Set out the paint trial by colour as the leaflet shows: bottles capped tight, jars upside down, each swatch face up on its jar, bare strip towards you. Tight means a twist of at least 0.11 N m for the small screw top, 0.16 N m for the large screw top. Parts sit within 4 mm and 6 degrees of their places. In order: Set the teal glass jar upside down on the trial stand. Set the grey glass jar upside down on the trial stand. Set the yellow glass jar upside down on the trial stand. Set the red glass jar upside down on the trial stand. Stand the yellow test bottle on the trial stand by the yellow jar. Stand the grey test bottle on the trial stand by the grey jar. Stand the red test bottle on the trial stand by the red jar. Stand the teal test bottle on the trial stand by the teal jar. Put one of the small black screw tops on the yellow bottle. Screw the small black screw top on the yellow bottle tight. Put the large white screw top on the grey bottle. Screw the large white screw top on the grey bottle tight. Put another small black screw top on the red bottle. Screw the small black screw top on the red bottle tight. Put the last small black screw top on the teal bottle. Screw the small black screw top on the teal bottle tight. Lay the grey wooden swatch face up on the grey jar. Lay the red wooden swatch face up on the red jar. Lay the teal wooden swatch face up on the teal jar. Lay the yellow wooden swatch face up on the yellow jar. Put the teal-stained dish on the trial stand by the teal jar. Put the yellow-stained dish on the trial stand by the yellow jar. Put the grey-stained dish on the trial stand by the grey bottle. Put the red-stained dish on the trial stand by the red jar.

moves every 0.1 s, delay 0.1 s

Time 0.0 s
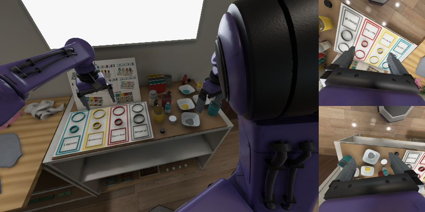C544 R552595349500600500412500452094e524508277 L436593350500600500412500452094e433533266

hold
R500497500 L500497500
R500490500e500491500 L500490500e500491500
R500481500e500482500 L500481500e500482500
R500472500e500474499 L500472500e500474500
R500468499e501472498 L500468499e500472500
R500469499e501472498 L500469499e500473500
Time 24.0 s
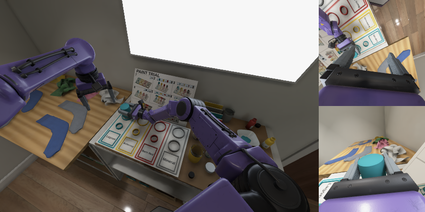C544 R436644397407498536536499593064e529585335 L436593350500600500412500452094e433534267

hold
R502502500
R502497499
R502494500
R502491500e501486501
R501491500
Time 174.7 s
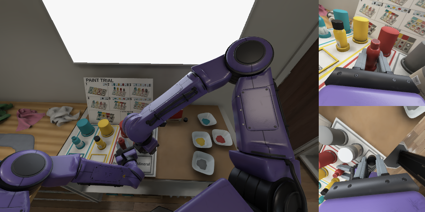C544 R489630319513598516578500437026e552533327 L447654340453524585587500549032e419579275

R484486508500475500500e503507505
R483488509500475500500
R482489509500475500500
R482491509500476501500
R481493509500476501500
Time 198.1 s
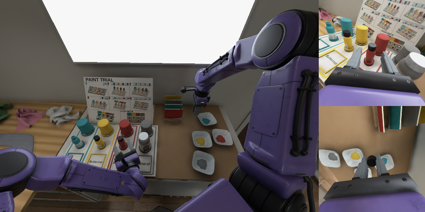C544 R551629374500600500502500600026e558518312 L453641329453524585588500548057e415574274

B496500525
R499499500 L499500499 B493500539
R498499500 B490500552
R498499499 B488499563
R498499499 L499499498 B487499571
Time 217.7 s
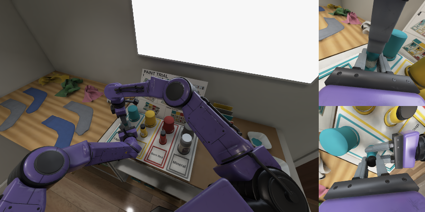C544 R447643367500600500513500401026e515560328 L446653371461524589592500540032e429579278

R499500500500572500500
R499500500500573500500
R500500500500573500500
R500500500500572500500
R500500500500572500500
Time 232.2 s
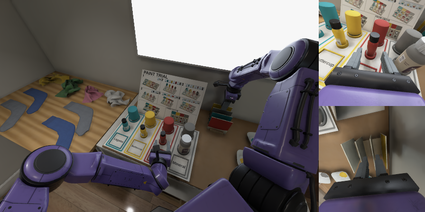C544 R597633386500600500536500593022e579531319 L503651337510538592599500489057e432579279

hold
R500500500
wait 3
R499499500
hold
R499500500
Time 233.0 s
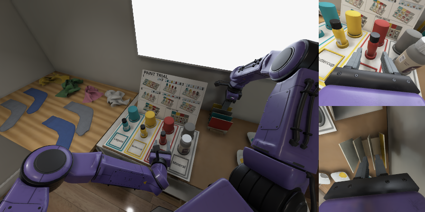C544 R597633386500600500536500593022e579531319 L504651337510538592599500489057e432579279

R499500500
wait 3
R500506500
R501514500499500500500
R501522499
R500525500
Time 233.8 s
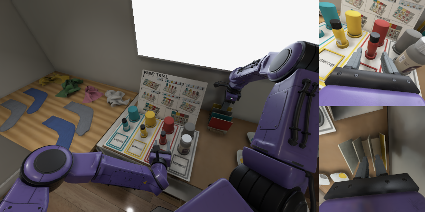C544 R597637386500600499536501593022e579533320 L504651337510538592599500489057e432579279

R500524499
R500520500
R500512499
hold
hold
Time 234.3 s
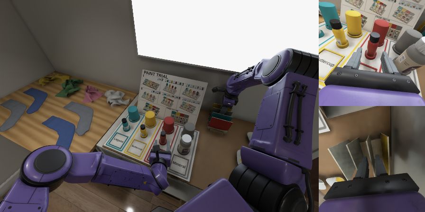C544 R597644386500600499536501593022e580537323 L503651337510538592599500489057e432579279

hold
R500499500500500500478
hold
R500500500
hold
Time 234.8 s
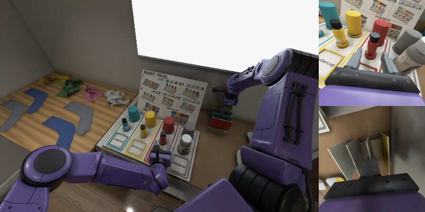C544 R597644386500600499536501593002e580537323 L504651337510538592599500489057e432579279

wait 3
R499487500 L495496496494501501500
R499474500e501487490 L491492492487502502500
R499457500 L486488488481503502500
R500447499 L485486485478503503500
R500439499 L484485484477504502500
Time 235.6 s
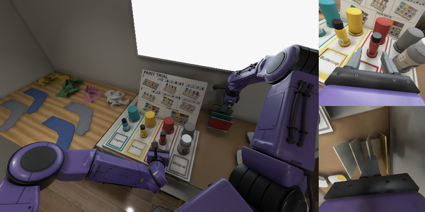C544 R597635386500600499536501593002e579531319 L500649334511551586599500487057e426569277

R498435499 L484484484476504501500e478458487
R490436494497499503500 L484483484476505499500e475461484
R479442487493499506500 L484481483477505496469
R465459478489498511500 L484479481478505493500
R454477472485497514500e492492495 L484478481479505490500
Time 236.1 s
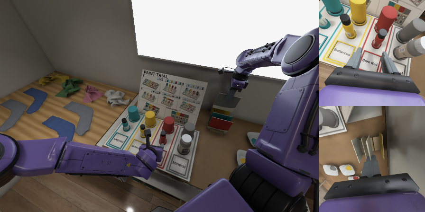C544 R593610384496600496536505593002e577521310 L494642328517575563598494481034e416553271

R447492469483497517500 L484477482481505487500
R444498468482497517500 L484476483483505484500
R443499467482497518500 L485475484486504481500
R443498466482497518500 L486475484489503479500e453508468
R443497466482496518500 L487475484492502477500
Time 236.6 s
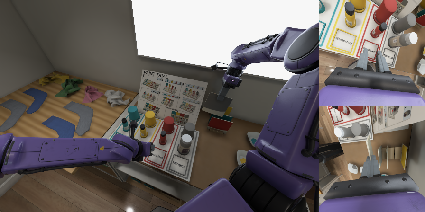C544 R572606371475593472527534590002e575520310 L488632320537583542593469479026e401547259

R443497466482496518500 L487475486495502477500
R443497467481497518500 L487476488498501477500
R444497467481497518500 L487476489501500477500
R444497467481497518500e508511509 L488477489503499476500
R445496468482497518500 L488477489504498476500
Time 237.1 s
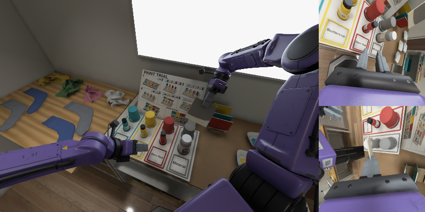C544 R549604357456574449511561578002e576523312 L483621314563568538577440479026e383559243

R445495468482497518500 L488478490506498477500
R445495468482497518500 L488478492507497478500
R445495468482497518500 L489478492508496478500
R446495469482498518500 L489478493508496478500
R446495469482498518500 L490481493508496480500
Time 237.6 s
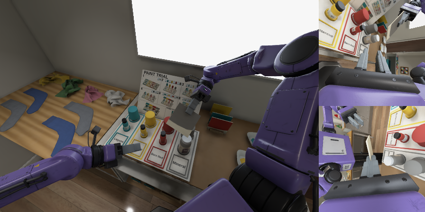C544 R526602343445546431490579560002e578529317 L478612311579540546555420475026e374577226

R447494469482498518500 L491484494507497484500
R447495469482497518500 L494490496505497489500
R449497470482497517500 L497494498
R455511475484498515500 Le501510495
R464524480487499512500
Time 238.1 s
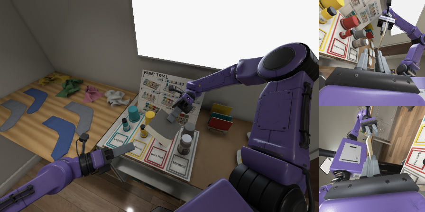C544 R505600331441513420467587538002e574538326 L475607309583521552541414471026e374588217

R477533488492500508500
R489531494
R496522498
hold
hold
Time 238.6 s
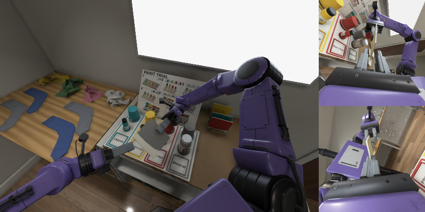C544 R497611326441500419459586529002e569548332 L475606309583521552540413471026e374589217

hold
hold
L504501505
L508502510500501501500e503504514
L513503515e505504522
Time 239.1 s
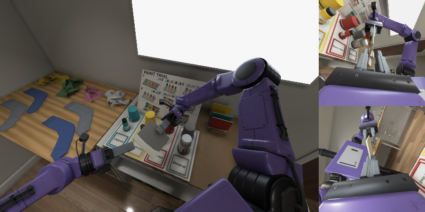C544 R497611326441500419460587530002e569548333 L476607310583521552540413470026e374589219

L516503517e506503525
L515503515
L513502512
L508501507
hold
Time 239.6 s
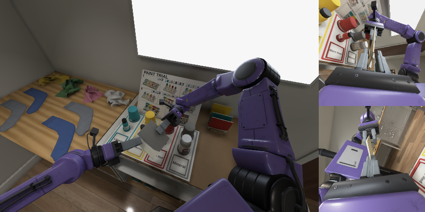C544 R497612326441500419460587530002e569548332 L481608316583522551541414470026e376590228

hold
hold
hold
L500500500500500500474
hold
hold
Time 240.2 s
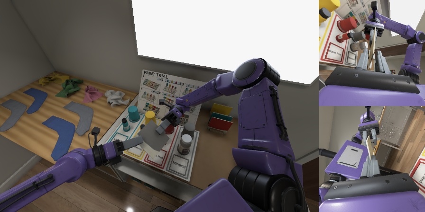C544 R497612326441500419460587530002e569548332 L481608316583522551541414470003e377590228

L500500500
hold
hold
R500500499500500500520
hold
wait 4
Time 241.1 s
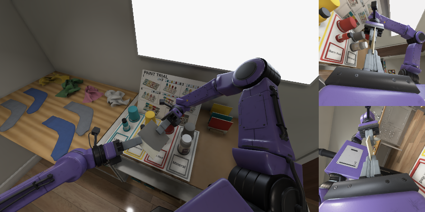C544 R497612326441500419459586530022e569548332 L481608316583522551541414470002e377590229

R505500506 L499500498
R512500515 L496500495
R522502522502499496500 L494500492
R530505524506499491500 L494499491
R536508521510499485500 L495500493
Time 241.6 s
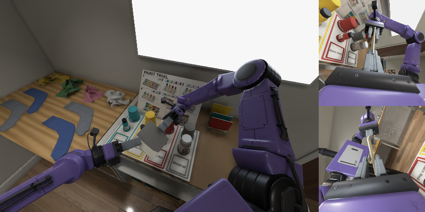C544 R502612331441502419461587531022e571548332 L480608314583522551541414470002e376590226

R538510518513499482500
R538511515514498481500e498475488 L499500498
R538512515514498480500
R538512515514498480500
R539512515515498480500
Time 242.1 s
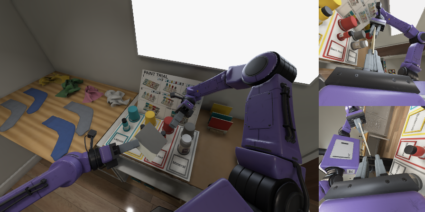C544 R517616339447531421483587546022e571539327 L479608313583522551541414470002e375590224

R539512515515498480500 L505501503499499498500
R540511515515498480500 L515504510498498496500
R540511515514498480500 L528509519496496493500
R540511516514498480500 L542513528494494490500
R541511517514498480500 L549517534493493488500
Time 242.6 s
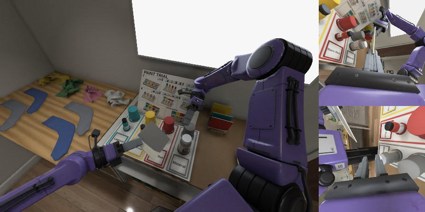C544 R534621345461560430505577564022e567530323 L485609317583519553537411474002e379589235

R541511517515498480500 L553519537493492487500e539481570
R541510517515498480500 L553520538492492487500e546496563
R541509516514498479500 L554519538492491487500e552502558
R541508516514498479500 L554519538492491486500e555511550
R541508517514498480500 L555519538492491486500e559521542
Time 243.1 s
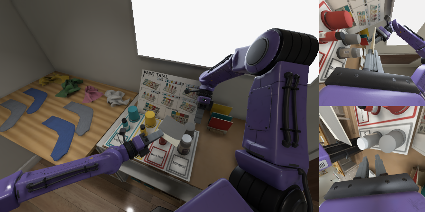C544 R550625352483581444523558578022e560525320 L507617332580509560521403487002e397586261

R541508517515498480500 L554520538492492486500e560531532
R541508517515498480500 L553520537492492487500e561537523
R542507517515498480500 L545524531494493489500e556538514
R541506517514498480500 L533531522495494491500e545538504
R541506517514498480500 L519534513e532533498
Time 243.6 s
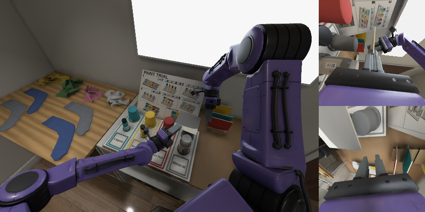C544 R568629360509592463534532589022e552523318 L528626348574501567504400498002e420601270

R541506517514498479500 L508533506e520526494
R538505516514498481500 L502525502e511517495
R534504514512498483500 L500515500
R525503510509499487500
R515502506
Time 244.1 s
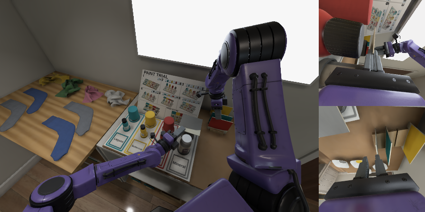C544 R584631367535592481536505593022e543524319 L531636350572500569500400500002e426608269

hold
R501500500501500499500
hold
hold
L499504499
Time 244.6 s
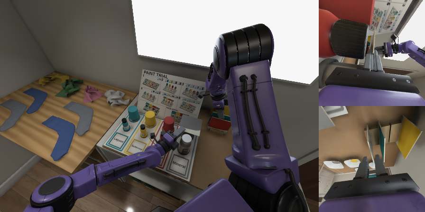C544 R586631368539591484536500593022e541525319 L531636350572500569500400500002e425608269

L499508499499500499500
L499511500
R500500500 L500509500
L500506500
hold
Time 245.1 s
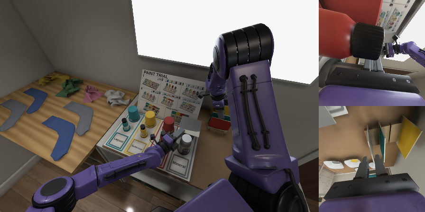C544 R586631368539591485536500593022e541525319 L531640350572500569499400501002e426609268

hold
hold
R502508499 L500501500500500501516
R505516498
R507524498 L500500500
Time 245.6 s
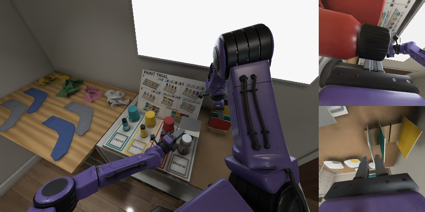C544 R587632368539591485536500593022e542526320 L531640350572500569499400500018e427609268

R507527498
R506526498
R504522498 L498500499
R502514498 L491499492
R501507499500500500478 L484497485e479501492
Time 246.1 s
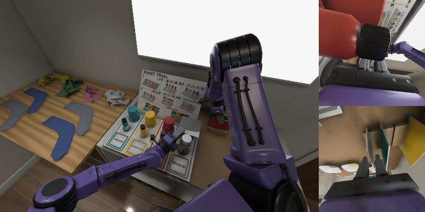C544 R589643367539591484537500593022e542531325 L531640350572500569500400500018e426609268

L480487482e471497491
L482476483
L488468488
L493470493
L497479497
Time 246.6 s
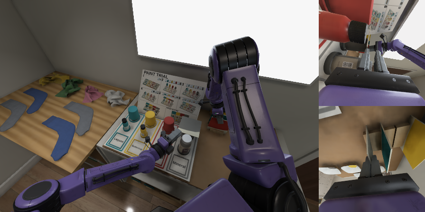C544 R589644367539591484537500593006e543532325 L525633344572500569500400500018e415605266

hold
hold
hold
hold
R500488500e504491494 L491495495502503501500
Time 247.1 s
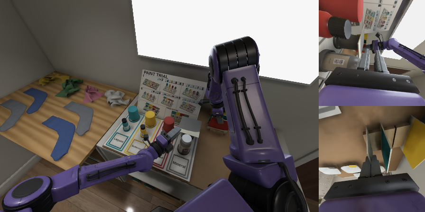C544 R589644367539591484537500593006e543532325 L524629343572500569500400500018e414603267

R500475500 L481491491504506503500
R499459499500500501500 L466484484507510506500e462491481
R496450497499500502500 L456480479509512509508e453485475
R490445494495501507500 L448477476511514510500e450467476
R484444491491502513500 L445476475512515511500
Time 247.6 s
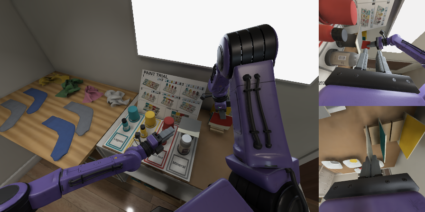C544 R588628366537591483536502593006e545522317 L511623337580501560508401490026e400598260

R479447489488502517500 L446476474512516511500
R475451487487502520500 L447476474512516511500
R469458485487502520500 L446476474511516511500
R463465482487502520500 L445476474511516511500
R456474479486502520500e518494491 L445477474511516511500
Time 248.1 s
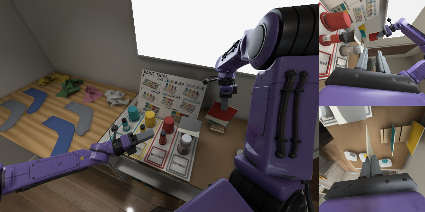C544 R577609361512594467535527590006e554515308 L488613326591506542520406471026e387567252

R451482477486502520500e516496494 L449479476510515510500
R446489475486502521500e514498496 L459483480508513509500e500457481
R443494474486502521500e512500498 L470488486506509506500e504465488
R441497473486502521500e511501500 L483493492504506504500
R440497473486502521500e511502501
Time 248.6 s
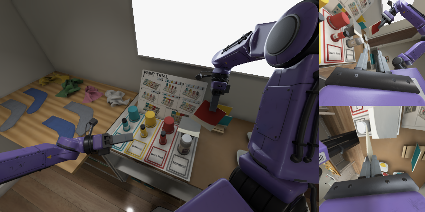C544 R556604350486585449526553581006e559514306 L472606318595513528524413457026e387549244

R440497473487503521500e512504503 L498499499
R440497472487503521500e512505504 L499500500
R440497472486503520500e512507506
R440496472486502520500
R441497473486502520500
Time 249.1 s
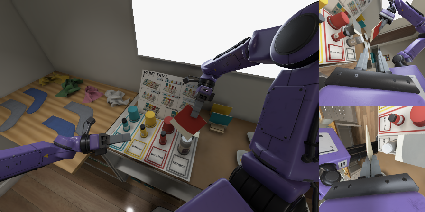C544 R531602339462566435510572568006e564515308 L471606318595513527524413456026e387548244

R442498474486502521500
R444501475486503521500
R447506476487503521500
R452515479487503520500
R458523481487503519500
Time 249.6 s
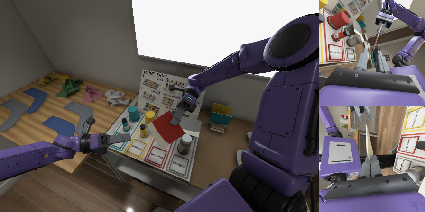C544 R509603328445539426489584553006e567522316 L471606318595513527524413456026e387548244

R468525486489503516500
R477523491492503512500
R487515495495502508500
hold
hold
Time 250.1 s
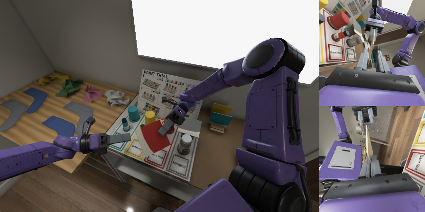C544 R500611324438521424476587543006e567534325 L471606318595513527524413456026e387548244

hold
hold
hold
L510500504e508496509
L519501509e515494517
L526502512
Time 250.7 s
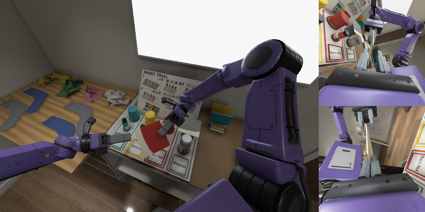C544 R500611324438521424476587544006e567534326 L474606319595513527524413456026e389548246

L525502511
L518501507
hold
hold
hold
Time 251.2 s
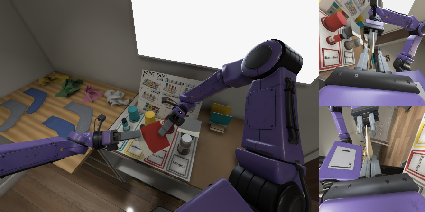C544 R500611324438521424476587543006e567534326 L480607322595513527524413456026e393548251

hold
L500500500500500501474
hold
L500500500
hold
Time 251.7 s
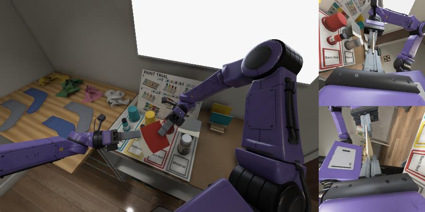C544 R500611324438521424476587543006e567534326 L480607322595514527525414456002e393547251

hold
hold
R500500500500500500516
hold
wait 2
R506500503 L498501500500499499500
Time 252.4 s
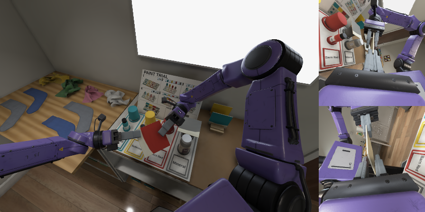C544 R500611324438521424476587543022e567534326 L480607322595514527525414456002e393547251

R517500509 L494503501499497498500
R531503516503500497500 L497506508496493496500
R543507523508501492500 L506510520494489493500
R550511527513502487500e504484487 L516513530492485491500
R553514529516502484500e499480486 L522516536491483490500
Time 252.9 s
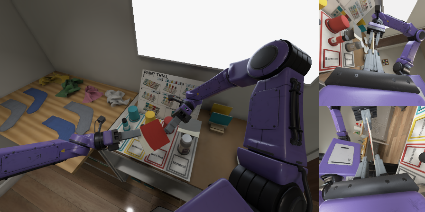C544 R512613331439530427482585550022e570532323 L481609327593509536523410463002e392553253

R554515529517502483500e495480486 L523517537490481489500
R554515529518502482500 L522517538490481489500
R555515530518502482500 L522517537490481489500
R555515530518502482500 L522517537491481490500
R556515530518502482500 L522517537491481490500
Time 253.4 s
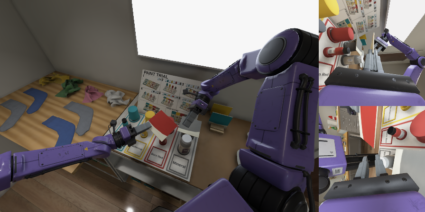C544 R534620343447561440503572570022e569526318 L491616343582502558515403481002e395571261

R556515531518502482500 L522518537491481490500
R557514531519502481500 L521519537490482489500
R557514531519503481500 L521521536490482489500
R557514531519503481500 L518526531492484491500e533532515
R557513532518503482500 L513532523494488494500e530532511
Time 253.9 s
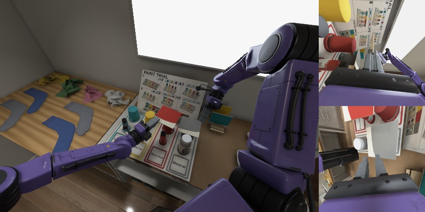C544 R557626356464585461522548585022e565522316 L499625358565500576503400497002e407586268

R557513532518502482500 L508534514496492496500
R557512532518502481500 L503532507498496498500
R557512532519502481500 L501524502
R557510532519502481500
R552509529517502483500 L500505499
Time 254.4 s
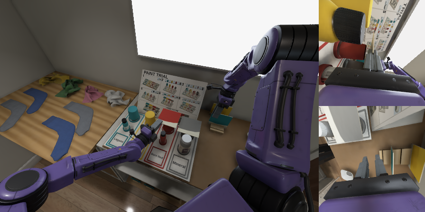C544 R581631370486598486533518593022e563523317 L501636362559500581500400500002e413595269

R544507524514502486500
R530505517510501490500
R517503509
hold
hold
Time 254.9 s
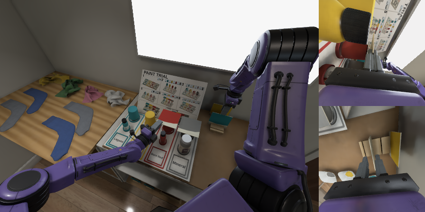C544 R593633376499600500536501593022e563525319 L501637362559500581500400500002e413595269

hold
L500504500
L500507500
L500510500
L500509500
hold
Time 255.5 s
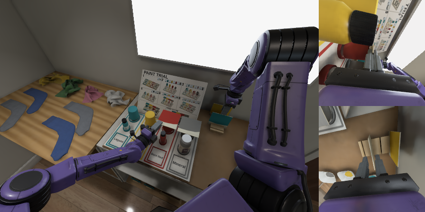C544 R593633376500600500536500593022e562525319 L501639362559500581500400500002e414597269

hold
hold
hold
R500507500 L500500499500500500516
R501514500
R501522500
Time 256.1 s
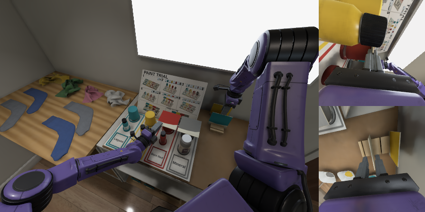C544 R593634377500600500536500593022e563526320 L501640362559500581500400500018e415597270

R501525500
R500524500500501500500
R500520499 L499500499
R500512500 L493500491
R500505500500500500478 L487498482
